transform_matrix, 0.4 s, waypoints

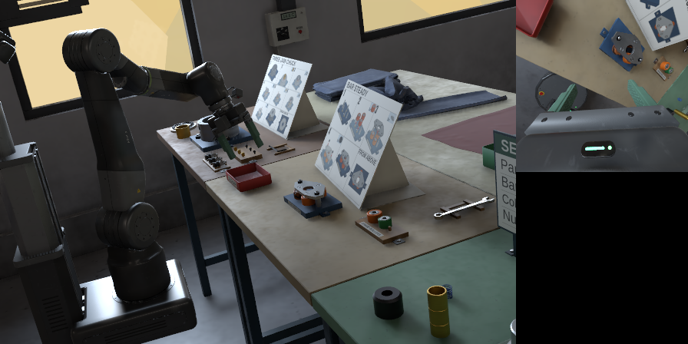R 419 157 184, 28 -22 -94, 67 -65 35, 96. Base. Camera 116 -1507 697, 18 93 -33, 95 -25 -17
matrix: 0.688 0.670 0.280 0.419 0.725 -0.654 -0.217 0.157 0.038 0.352 -0.935 0.184; gripper: 0.096
base: 0.000 0.000 0.000

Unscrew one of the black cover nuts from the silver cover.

matrix: 0.960 0.020 0.280 0.441 0.006 -0.999 0.048 0.133 0.281 -0.044 -0.959 0.179; gripper: 0.024
